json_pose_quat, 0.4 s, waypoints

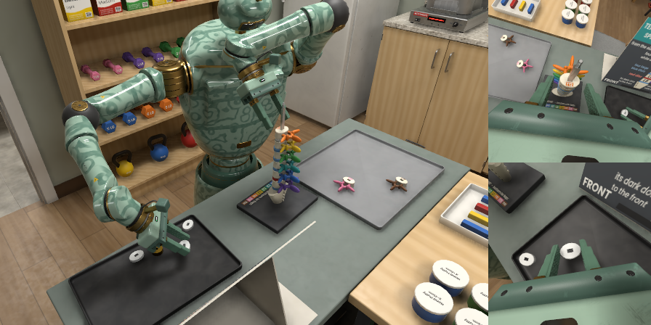R 587 -355 800, 20 65 -73, 96 -28 1, 37. L 488 -47 1038, 63 24 -74, 36 -93 0, 58. Base. Camera 1227 -463 1503, -75 32 -58, 40 91 -1
{"right": {"position": [0.587, -0.355, 0.800], "rotation": [0.216, -0.744, -0.558, -0.297], "gripper": 0.037}, "left": {"position": [0.488, -0.047, 1.038], "rotation": [0.066, -0.915, -0.173, -0.358], "gripper": 0.058}, "base": [0.000, 0.000, 0.000]}

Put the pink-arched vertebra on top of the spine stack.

{"right": {"position": [0.586, -0.307, 0.895], "rotation": [0.196, -0.788, -0.486, -0.322], "gripper": 0.027}, "left": {"position": [0.436, -0.026, 1.035], "rotation": [0.025, -0.954, -0.088, -0.287]}}
